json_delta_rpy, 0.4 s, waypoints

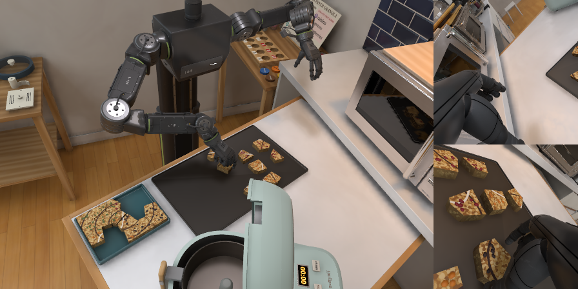R 463 -90 38, 0 0 -100, 84 55 0, 40, tips 12 4 104, 13 75 105, 5 37 62, -8 33 55, -18 33 50. L 401 300 297, 0 -1 -100, -100 0 0, 81, tips 13 10 103, 18 -89 104, 3 -90 105, -11 -90 102, -24 -88 86. Base. Camera 1141 -608 991, -58 40 -71, 53 85 5

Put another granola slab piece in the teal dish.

{"right": {"position": {"x": 0.0, "y": 0.3, "z": -10.7}, "thumb": {"thumb_x": 0.1, "thumb_y": -0.5, "thumb_z": 0.0}, "index": {"index_x": 0.0, "index_y": 0.3, "index_z": 0.0}, "middle": {"middle_x": 0.0, "middle_y": 0.1, "middle_z": -0.5}, "ring": {"ring_x": 0.0, "ring_y": -0.1, "ring_z": 0.0}, "little": {"little_x": 0.2, "little_y": 0.0, "little_z": 0.1}}, "left": {"position": {"x": 0.0, "y": -0.1, "z": 0.0}}, "base": {"forward": 0.1, "left": -0.1, "turn_left": 0.0}}
